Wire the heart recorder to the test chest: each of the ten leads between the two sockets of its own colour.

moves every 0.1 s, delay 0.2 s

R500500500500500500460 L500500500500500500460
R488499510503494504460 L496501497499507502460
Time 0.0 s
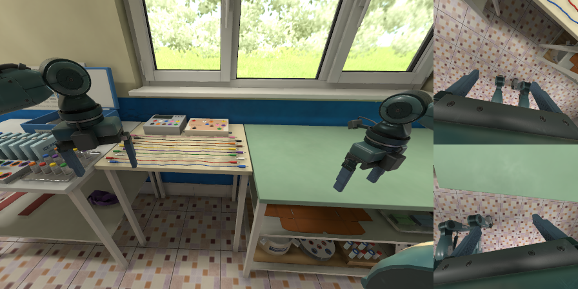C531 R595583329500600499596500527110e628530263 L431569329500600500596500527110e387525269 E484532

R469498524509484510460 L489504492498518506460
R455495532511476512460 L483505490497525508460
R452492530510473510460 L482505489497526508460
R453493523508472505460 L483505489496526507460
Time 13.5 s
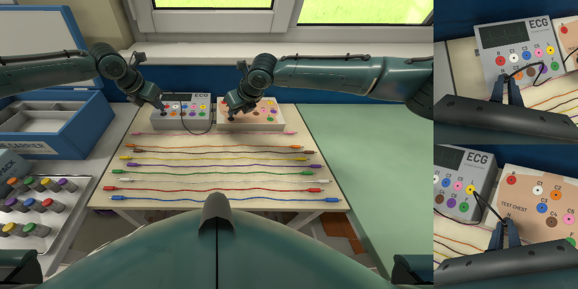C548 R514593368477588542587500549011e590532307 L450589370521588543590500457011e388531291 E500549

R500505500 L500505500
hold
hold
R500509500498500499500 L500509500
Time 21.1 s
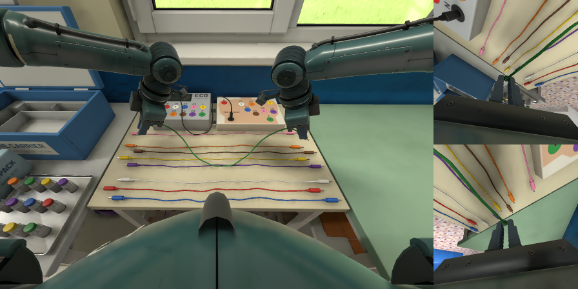C548 R562583336541591501533484593011e601514296 L449582339455589501541521411011e410514303 E500549

R489494535511509524500 L538491532513487477500
R490494535511510524500e513510492 L537492531513487477500e501504502
R489495534511510524500e512511493 L537492532514487477500e501504502
R489500534511510524500e511515495 L537494531514487477500e501507503
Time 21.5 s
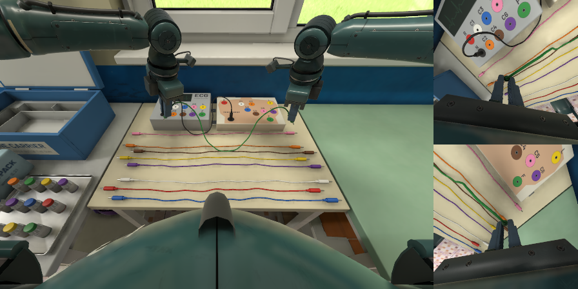C548 R557580351509599511552486584011e607518293 L465577353486598513564519425011e410516304 E500549

R490506532510509523500 L537498530513488477500
R493517526509509522500 L531513526513488478500
R496525518508508519500 L523527520511490481500
R498524509506504511500 L513527510507494488500
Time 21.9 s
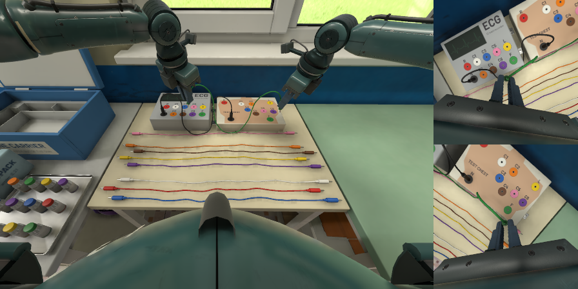C548 R552581365478594527567495574011e611526291 L481575366514594532581507442011e411520305 E500549

R498517503503501504500 L506520503
R499509500 L502511500
R500504500 L501505500
R500502500 L500502500
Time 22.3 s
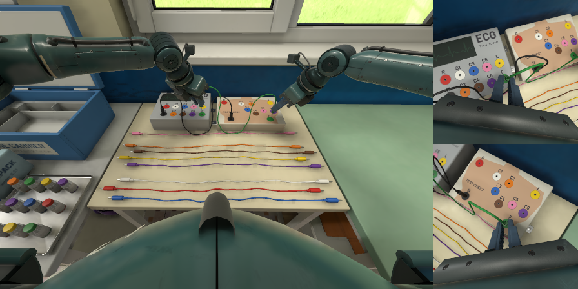C548 R551590369466588535572500570011e614532289 L486585370525588541586500449011e410526306 E500549

hold
hold
hold
R499504499 L500504499
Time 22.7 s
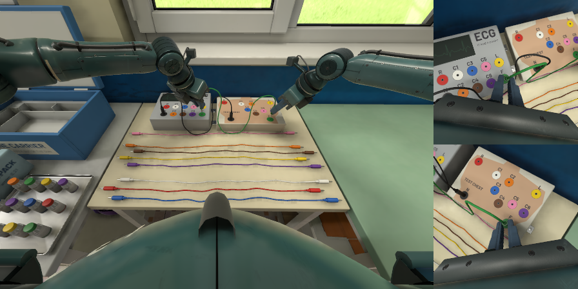C548 R551590369467588535571500570011e614532290 L486586370525588541586500449011e410526306 E500549

R499507498 L500508498
R499508498 L500508498
R500506499 L500506500
R500507500 L500507500e502500501
R500508500 L500509500
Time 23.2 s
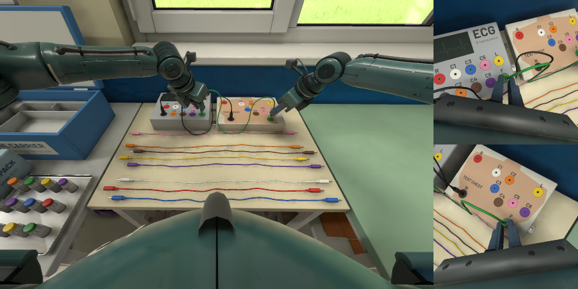C548 R551593368467588534571500570011e614533290 L486588369525588541586500449011e409528306 E500549

R500506500 L500506500
hold
R500502500499500500500
hold
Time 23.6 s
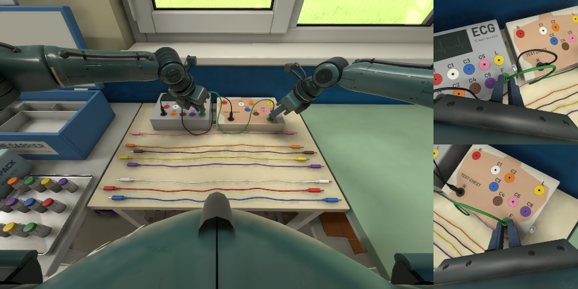C548 R551595368467588535571499570011e614534290 L486590369525588542586500449011e410528307 E500549

hold
hold
R500507500 L500507500498500500500
R500512500499500499500e497499503 L500512500
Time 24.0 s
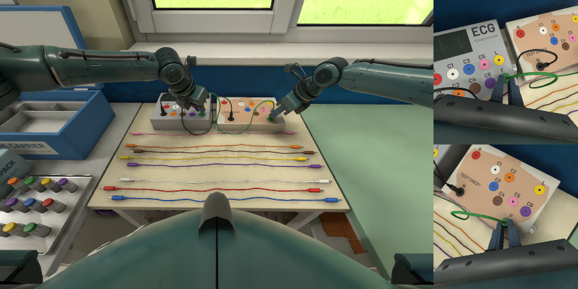C548 R551595368466588534572500570011e614534290 L486590369525588542586500449011e410528307 E500549

R500517499 L500517499
R500520499 L499521499
R501520499 L499520499
R501518499 L499518498
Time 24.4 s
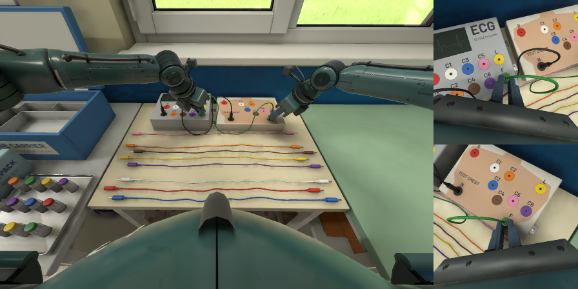C548 R551597369466587536572499570011e614534291 L486592370525587542586500449011e410530308 E500549

R501511499 L499511498
R500505499 L499505499
R500501499 L500501499496500502500
R500499499 L500499499
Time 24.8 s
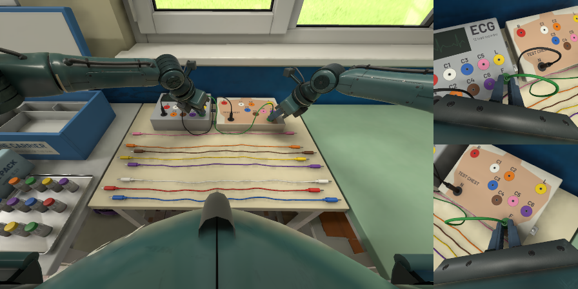C548 R551598369466587536572499570010e614534291 L486593370526587542586500449011e410530307 E500549

R500498499
hold
hold
R500498499499500500510 L500499499500500500510
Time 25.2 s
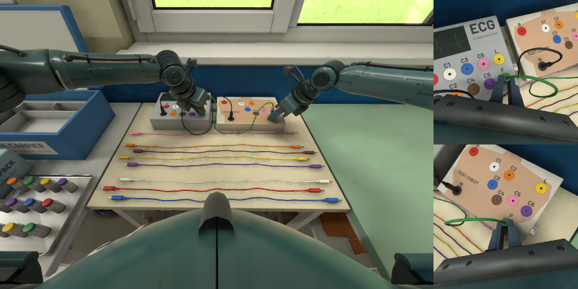C548 R551597368467588534572500570010e613534290 L486593369524588540586499449011e410529307 E500549

hold
hold
hold
hold
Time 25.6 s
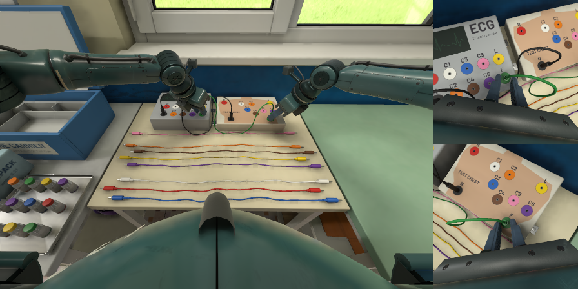C548 R551597368467588533572500570020e613533291 L486592369524588540586499449021e410529307 E500549

hold
R505487495 L496485493
R510473490500500499500 L491470487499501501500e489481491
R513463486497497493500 L488460482496504507500
R514463486494494486500e497475498 L487460481492508514500
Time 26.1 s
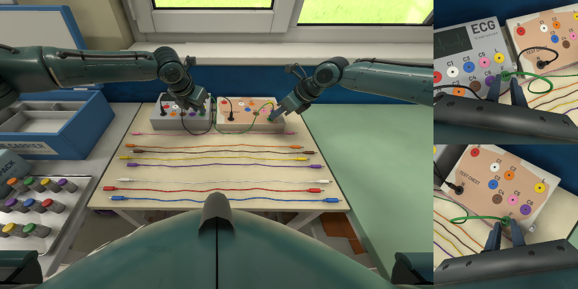C548 R553591366468588533572500570020e615531288 L484586367524589540586500448021e408526305 E500549

R514463487492492481500 L483462480490511519500
R514464486490491478500 L478466479488513522500
R515468484490491477500 L471477478487513522500
R517472481490490476500 L464487479487513523500
